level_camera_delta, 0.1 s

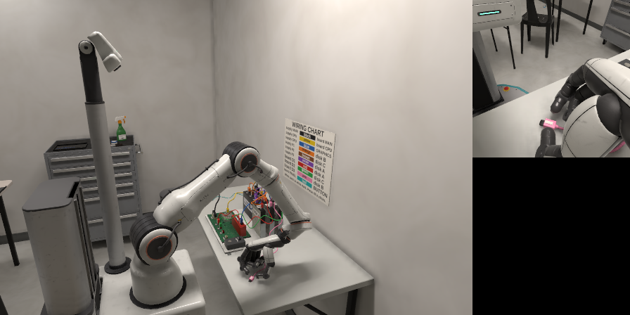R 59 798 979, -26 86 -43, -86 -1 51, 14, tips 24 41 155, 24 92 157, 9 62 105, -14 57 93, -30 55 84. Base. Camera 814, 0 29 96, 100 1 0

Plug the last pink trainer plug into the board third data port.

R499512501501499499501t500500500i500500500m500500500r500500499l500501500 B500500500
